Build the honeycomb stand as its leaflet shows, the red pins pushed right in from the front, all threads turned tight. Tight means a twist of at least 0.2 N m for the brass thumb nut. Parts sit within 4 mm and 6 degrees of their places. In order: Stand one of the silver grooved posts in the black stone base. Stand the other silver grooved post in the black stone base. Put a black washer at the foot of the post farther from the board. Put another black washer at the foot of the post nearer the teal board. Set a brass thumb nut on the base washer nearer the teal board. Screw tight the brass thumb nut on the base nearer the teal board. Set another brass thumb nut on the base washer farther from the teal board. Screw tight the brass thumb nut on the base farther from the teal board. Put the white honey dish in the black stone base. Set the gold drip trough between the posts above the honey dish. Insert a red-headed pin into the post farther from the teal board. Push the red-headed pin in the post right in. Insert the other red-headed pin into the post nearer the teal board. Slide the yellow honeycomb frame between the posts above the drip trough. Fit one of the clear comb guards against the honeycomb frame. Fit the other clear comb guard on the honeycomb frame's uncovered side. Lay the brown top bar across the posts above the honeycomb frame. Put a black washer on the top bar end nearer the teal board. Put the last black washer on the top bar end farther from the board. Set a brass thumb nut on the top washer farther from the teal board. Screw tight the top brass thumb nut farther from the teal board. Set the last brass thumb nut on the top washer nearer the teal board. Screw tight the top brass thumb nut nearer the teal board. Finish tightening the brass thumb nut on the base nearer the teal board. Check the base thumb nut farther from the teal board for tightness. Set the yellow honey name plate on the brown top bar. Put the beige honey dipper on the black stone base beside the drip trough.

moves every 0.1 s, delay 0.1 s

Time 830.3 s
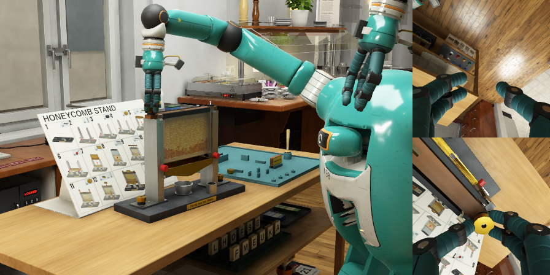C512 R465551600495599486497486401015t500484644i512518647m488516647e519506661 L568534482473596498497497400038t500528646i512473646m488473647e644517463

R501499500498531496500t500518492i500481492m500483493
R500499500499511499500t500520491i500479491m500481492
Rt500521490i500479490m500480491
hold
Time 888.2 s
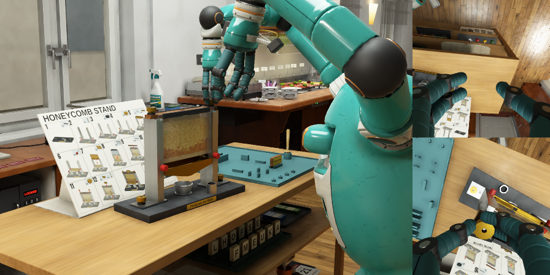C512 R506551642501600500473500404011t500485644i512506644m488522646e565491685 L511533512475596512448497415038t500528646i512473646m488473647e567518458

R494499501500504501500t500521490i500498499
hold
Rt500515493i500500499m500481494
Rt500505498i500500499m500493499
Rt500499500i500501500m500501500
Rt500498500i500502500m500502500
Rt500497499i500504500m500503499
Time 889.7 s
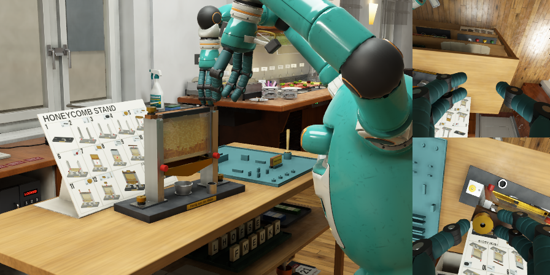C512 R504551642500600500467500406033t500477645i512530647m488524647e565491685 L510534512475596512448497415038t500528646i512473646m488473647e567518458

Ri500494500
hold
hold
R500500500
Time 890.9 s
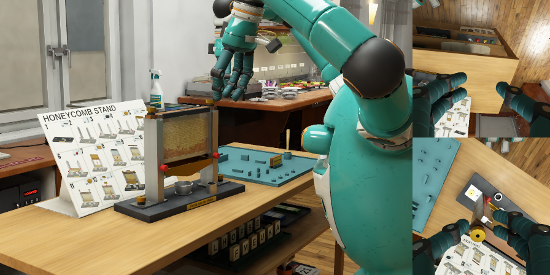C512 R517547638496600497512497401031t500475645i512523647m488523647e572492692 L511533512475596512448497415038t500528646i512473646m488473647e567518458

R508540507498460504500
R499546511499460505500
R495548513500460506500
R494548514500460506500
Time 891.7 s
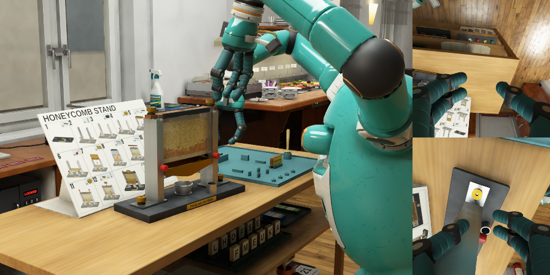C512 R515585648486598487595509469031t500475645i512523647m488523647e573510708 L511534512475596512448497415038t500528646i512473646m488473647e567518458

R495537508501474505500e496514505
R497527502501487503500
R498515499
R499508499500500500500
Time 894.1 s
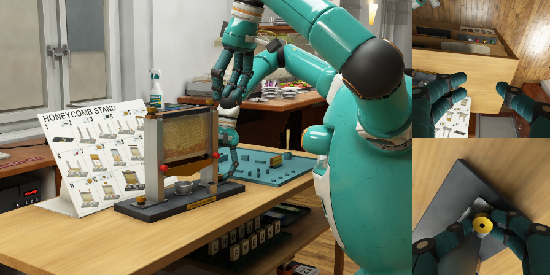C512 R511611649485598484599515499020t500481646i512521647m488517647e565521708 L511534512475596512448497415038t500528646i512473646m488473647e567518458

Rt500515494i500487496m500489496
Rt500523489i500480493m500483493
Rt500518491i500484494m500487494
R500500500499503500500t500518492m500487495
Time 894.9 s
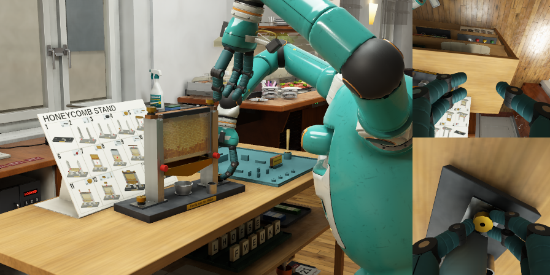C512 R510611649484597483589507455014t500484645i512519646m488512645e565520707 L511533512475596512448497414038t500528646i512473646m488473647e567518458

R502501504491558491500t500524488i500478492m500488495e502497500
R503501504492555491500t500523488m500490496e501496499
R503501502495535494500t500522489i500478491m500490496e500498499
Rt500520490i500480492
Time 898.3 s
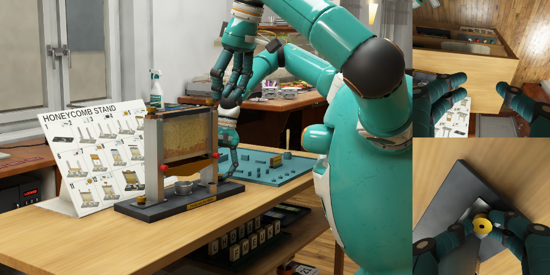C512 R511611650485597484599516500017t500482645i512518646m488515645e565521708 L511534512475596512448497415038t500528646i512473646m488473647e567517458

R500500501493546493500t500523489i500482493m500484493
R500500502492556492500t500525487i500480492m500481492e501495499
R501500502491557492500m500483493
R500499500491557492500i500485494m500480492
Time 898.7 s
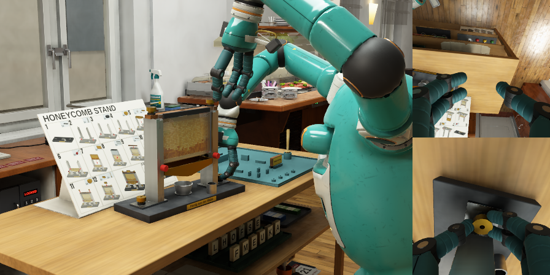C512 R511611650485598484584504445015t500483644i512514645m488516646e565520708 L511534512475596512448497415038t500528646i512473646m488473647e567518458

R499499499492554492500i500487495m500478491
R496498498495534495500t500522489i500492497m500475489e498495497
Ri500495498m500472487e498496497
Ri500497499m500471487
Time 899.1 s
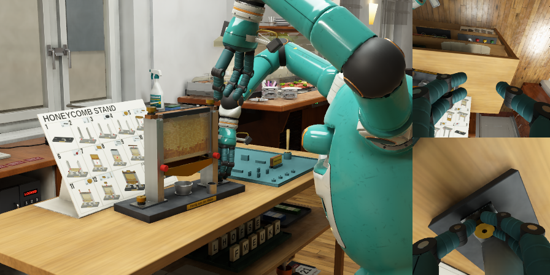C512 R512612651486598484528489405011t500486643i512507643m488521647e566520708 L511533512475596512448497415038t500528646i512473646m488473647e567518458

R494498498499501501500
Rt500516493i500498499m500477491
Rt500506498i500499500m500492498
Rt500499500i500501500m500501500
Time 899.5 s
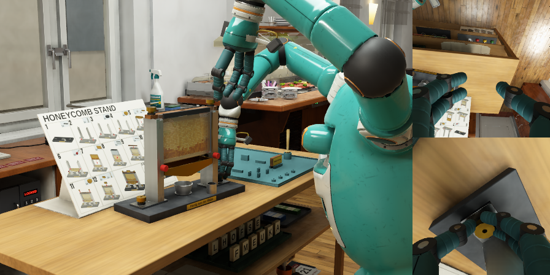C512 R512612651486598484526488404012t500485644i512507643m488521647e566520708 L511533512475596512448497415038t500528646i512473646m488473647e567517458

Rt500498500i500502500m500502500
Rt500497500i500504500m500503500
Rt500497500i500505500m500503500
Rt500497500
Rt500499500i500506501m500501500
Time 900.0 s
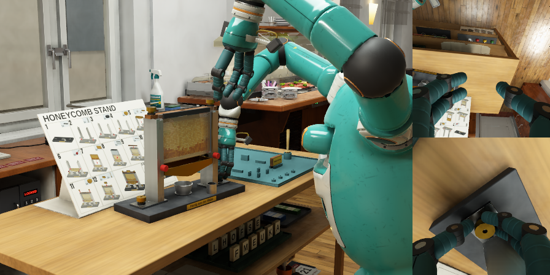C512 R512612651486598484526488404019t500481644i512509642m488525648e565520708 L511533512475596512448497415038t500528646i512473646m488473647e567517458

hold
Ri500506502m500499500
Ri500507502
hold
Ri500507502
Ri500508502
hold
R495495496t500497500i500515503m500502499
R497485498t500494501i500522504m500503499
R498473501t500493501i500524503m500502499
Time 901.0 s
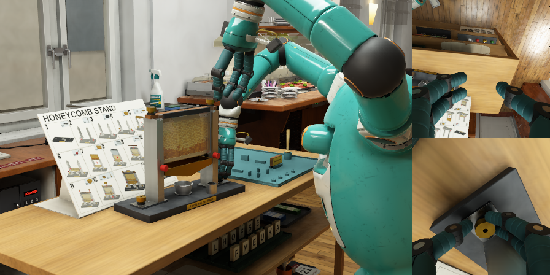C512 R511609651485597484526488404028t500479644i512521645m488526647e567519708 L511534512475596512448497414038t500528646i512473646m488473647e567517458

R503464508t500494502i500511502
R503455511t500496501i500500501
R502450514i500494500
R500448515
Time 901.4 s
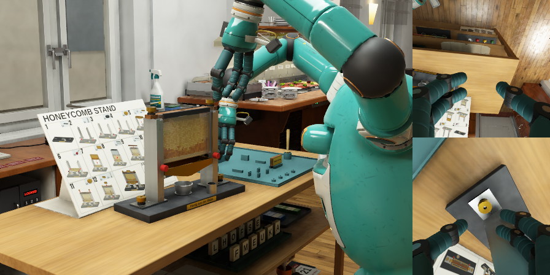C512 R513590655484597483526488404039t500473645i512530647m488527647e576515711 L511534512475596512448497415038t500528646i512473646m488473647e567517458

R499448516
R499447516e515491501
R499447516e512488498
R499447516
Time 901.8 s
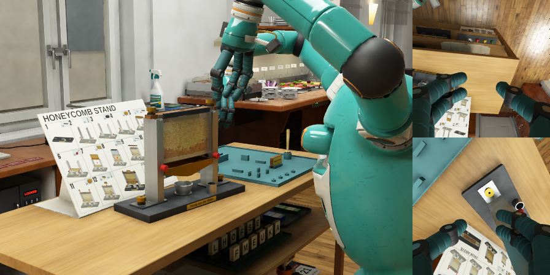C512 R512567662485597483526487404038t500472645i512527646m488527647e584511712 L511534512476596512448497415038t500528646i512473646m488473647e567518458

R499447515501501500500
R499448515
R499449515
R499453514
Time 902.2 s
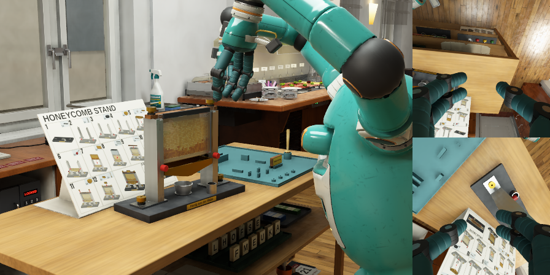C512 R512543669484597483526488404038t500472645i512527646m488527647e585507711 L511534512475596512448497415038t500528646i512473646m488473647e567518458

R499463511
R499475507
R500487503
hold
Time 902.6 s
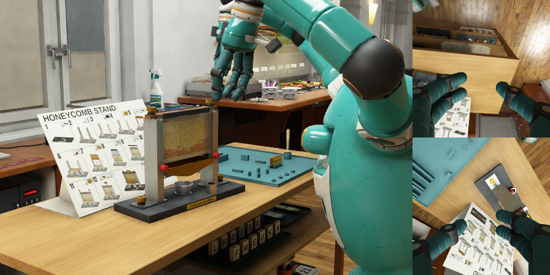C512 R512532673484597484526488404038t500472645i512527646m488527647e584505709 L511534512475596512448497415038t500528646i512473646m488473647e567518458

R500500501
hold
hold
B502504493
B506511482
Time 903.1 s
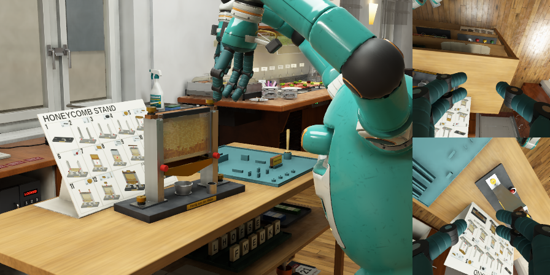C512 R513531673484597484525488404038t500472645i512527646m488527647e584504708 L510533513475596512448497415038t500528646i512473646m488473647e566518458

B510519469
B513525460
R498500497 B514529453
B515530451
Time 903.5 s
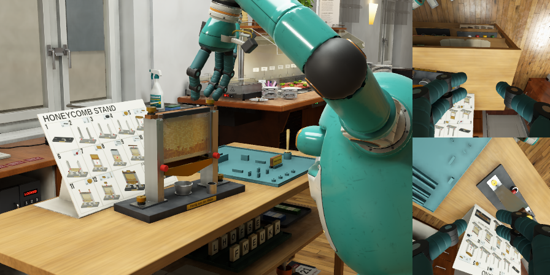C512 R517531674483597486514488402038t500472645i512527646m488527647e593505701 L496534515477596515438497421038t500528646i512473646m488473647e545518454

B515529452
B514526458
B511520467
B507513478
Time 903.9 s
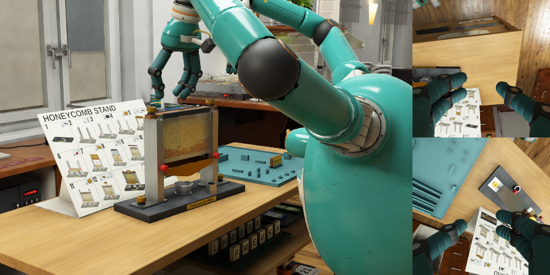C512 R521531675481597488502488401038t500472645i512527646m488527647e599504694 L482534519479596517429497429038t500528646i512473646m488473647e526518453

B502506490
hold
hold
hold
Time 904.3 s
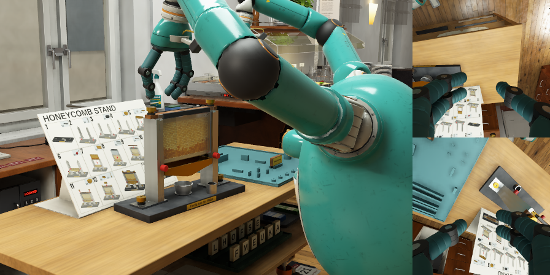C512 R524531675480597489499488401038t500472645i512527646m488527647e602504691 L479533521479596518427497431038t500528646i512473646m488473647e519518453

hold
hold
hold
hold
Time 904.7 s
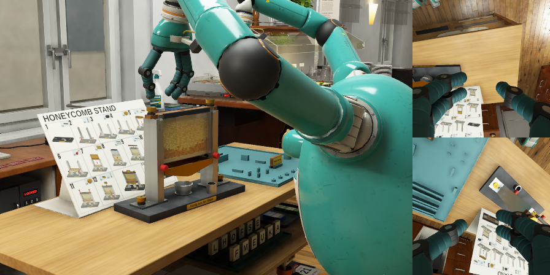C512 R523531675481597489499488401038t500472645i512527646m488527647e602504691 L479534521479596518427497431038t500528646i512473646m488473647e519518453

L497507508500503499500t500497500i500501500m500502500
L493515517500507499500t500490497i500507498m500507498
L489523526499511498500t500496499i500503500m500503500
L487529532499513498500t500489497i500509498m500508498
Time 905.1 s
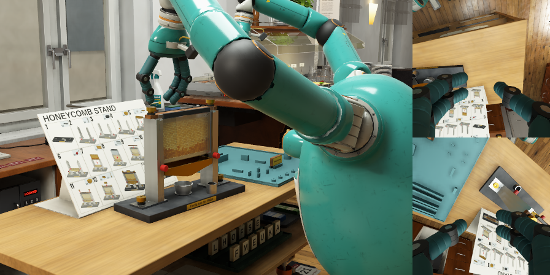C512 R523531675481597489499488401038t500472645i512527646m488527647e602504691 L477538526482597519422498437029t500523645i512476646m488477646e517518455

L486532536500514498500t500503501i500499501m500499501
L486532537500515497500
L486533537500515497500
L485533537500515498500
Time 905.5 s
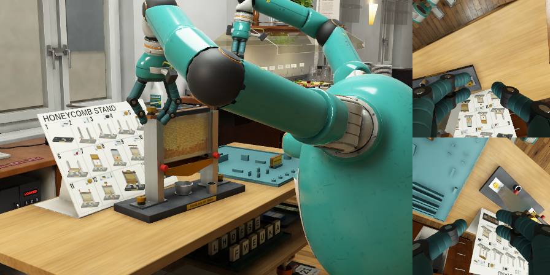C512 R523531675481597489499488401038t500472645i512527646m488527647e602504691 L471552542491597521410501456029t500523645i512477646m488478646e506522464

L485533538500515498500
L486533538500515498500
L486532537499515498500
L486533537499515498500
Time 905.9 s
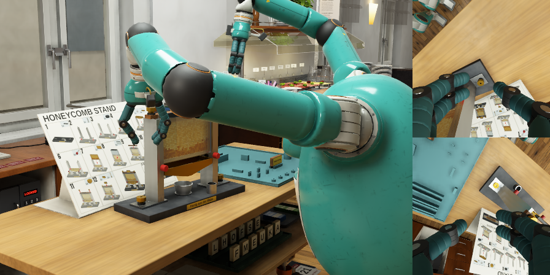C512 R523531675481597489499488401038t500472645i512527646m488527647e602504691 L464569560501598521402505480031t500525645i512477646m488477647e493530481

L486533538500515498500e484515538
L485533537500515498500e486515540
L485532537500515498500
L486534537500515497500
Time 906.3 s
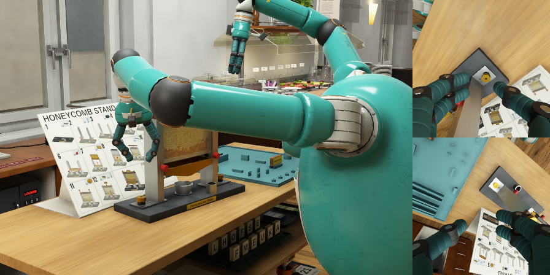C512 R523531675481597489499488401038t500472645i512527646m488527647e602504691 L459582575508598519400508501031t500525645i512476646m488477647e488535494

L487531536500514498500
L489530531500512499500
L495525520500507500500
L500519508500502500500
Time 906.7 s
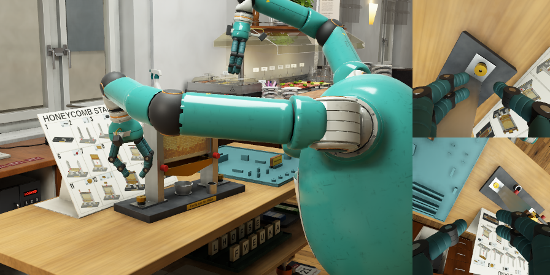C512 R523531675481597489499488401038t500472645i512527646m488527647e602504691 L454597590516597516403512521031t500525645i512476646m488477647e485545517

L501511502
L500505500
hold
hold
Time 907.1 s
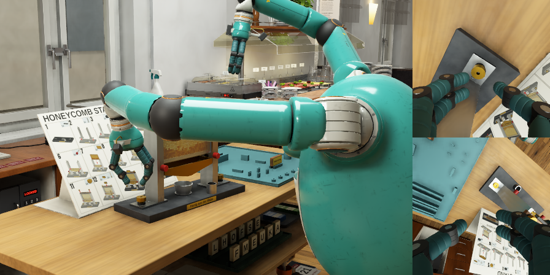C512 R523531675481597489499488401038t500472645i512527646m488527647e602504691 L454600590516597516403512521031t500525645i512476646m488477647e485547517

hold
L500500500
L501501500
L502509501
L504518502
L505522502
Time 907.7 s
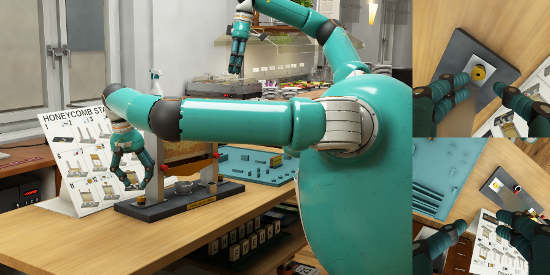C512 R523531675481597489499488401038t500472645i512527646m488527647e602504691 L455604591516597516403512521031t500525645i512476646m488477647e485549517

L505522502
L504519502
L503515502
L501508502
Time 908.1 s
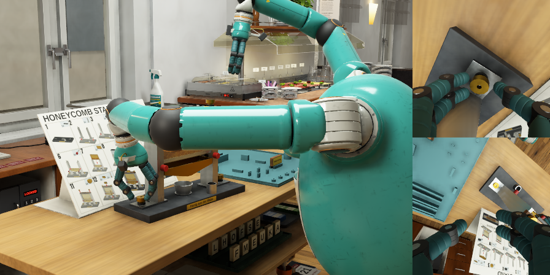C512 R523531675481597489499488401038t500472645i512527646m488527647e602504691 L457612591516597516403512521031t500525645i512476646m488477647e485552516

hold
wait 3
Lt500497500i500504500m500504500
Lt500490500i500510500m500505500
Li500507500m500505500
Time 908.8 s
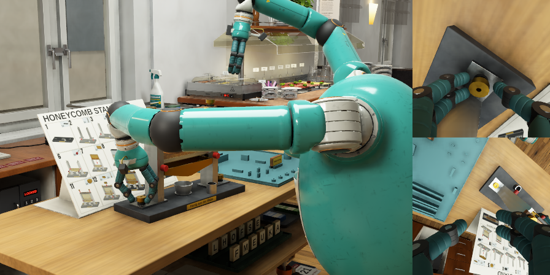C512 R523531675481597489499488401038t500472645i512527646m488527647e602504691 L457613592516597516403512521025t500522645i512480647m488479647e485553517

Lt500496500i500505500m500505500
Lt500497499i500503499m500504499
Lt500487494i500511495m500512495
Lt500477489i500518492m500519492
Lt500475487i500520491m500520491
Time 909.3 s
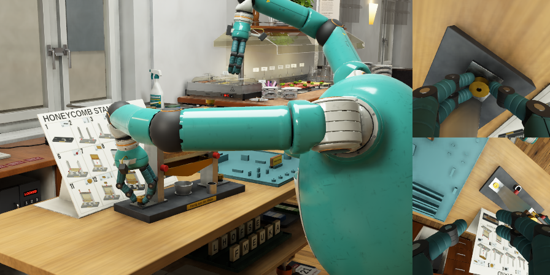C512 R523531675481597489499488401038t500472645i512527646m488527647e602504691 L457613592516597516403512521017t500517645i512484646m488482646e485553517

L500500500501504501500t500475487m500521491
L500499500504524504500t500476488i500520492
L500499500507545508500
L501499501509555509500
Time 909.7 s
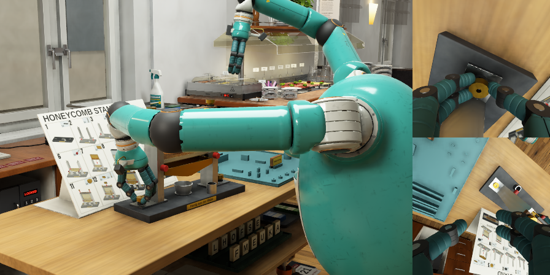C512 R523531675481597489499488401038t500472645i512527646m488527647e602504691 L457613591515598516411507544015t500516644i512486645m488482646e485553517

L502499503510558509500i500512495m500523491
L503498503510558510500
L503499502509554509500
L503500502505534505500
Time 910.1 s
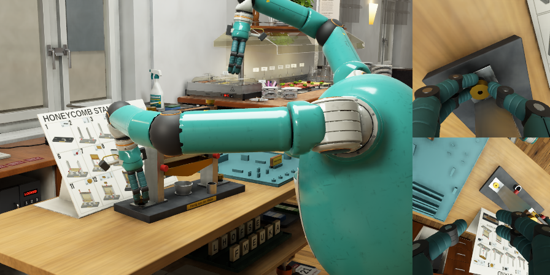C512 R523531675481597489499488401038t500472645i512527646m488527647e602504691 L456613592515598517474488596012t500516644i512491644m488482646e485555517

L504499501502513502500i500505498m500522491
Lt500478489i500502500m500520492
hold
Lt500484493i500501500m500515495
Lt500494498m500506498
Lt500501500i500500499m500499500
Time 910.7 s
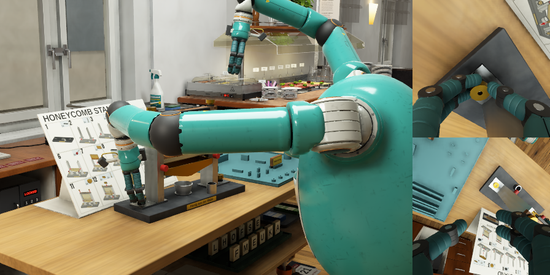C512 R523531675481597489499488401038t500472645i512527646m488527647e602504691 L456613592515598516494485599012t500516645i512492644m488481647e485555517

Lt500502500i500499500m500498500
Lt500503500i500497500m500497500
L504500501t500503500i500496500m500496500
Lt500504500i500488502
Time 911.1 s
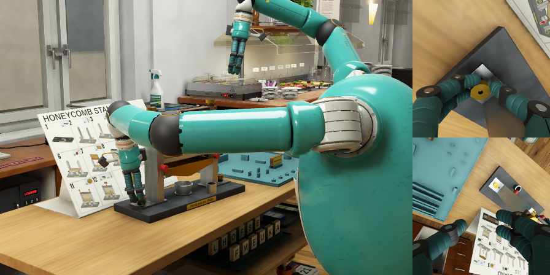C512 R523531675481597489499488401038t500472645i512527646m488527647e602504691 L456613592515598516495484599019t500520645i512490643m488478647e485555517

Lt500505500i500485503m500499500
Lt500503500i500485503
Lt500501500i500488502
Li500498501
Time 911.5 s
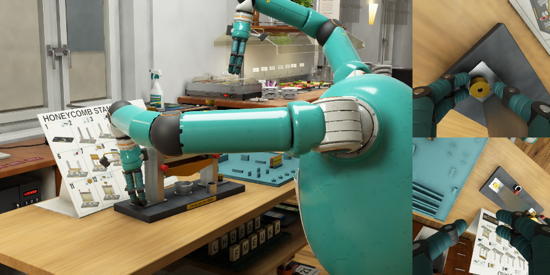C512 R523531675481597489499488401038t500472645i512527646m488527647e602504691 L457613592515597516495484599032t500524645i512474646m488476647e485555517

Li500502500
Li500504500
Li500503500
Li500503500
L500498500t500504500i500499499m500496499
L498488498
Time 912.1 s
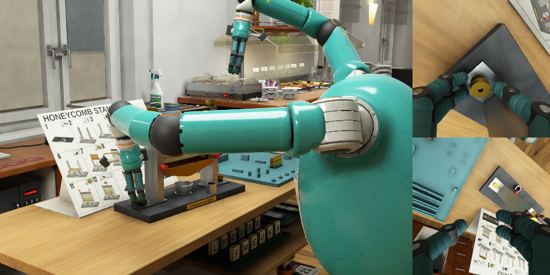C512 R523531675481597489499488401038t500472645i512527646m488527647e602504691 L457613592515597516494485599031t500524645i512475647m488477647e485555517

L497477495m500497500
L498467487500500501500i500498500
L501462478500500502500
L504459469500500504500
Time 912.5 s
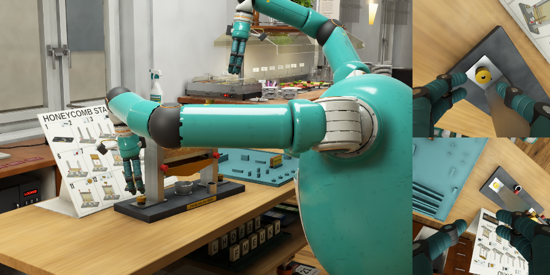C512 R523531675481597489499488401038t500472645i512527646m488527647e602504691 L457599587514598516495484599038t500528645i512473646m488473647e484548511

L506460464501500505500
L508461462501500505500
L508461462500500504500
L508461462500500504500
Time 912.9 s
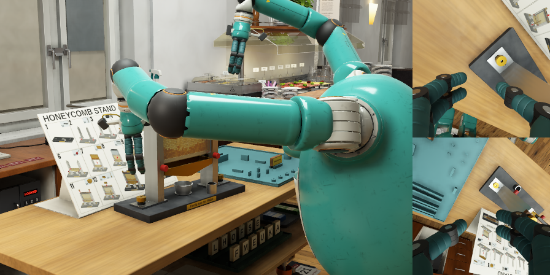C512 R523531675481597489499488401038t500472645i512527646m488527647e602504691 L459582570506598518496483598038t500528645i512473646m488473647e487539493

L507461463500500505500
L507461462500501505500
L508461462500501505500
L508461463501500505500e519480470
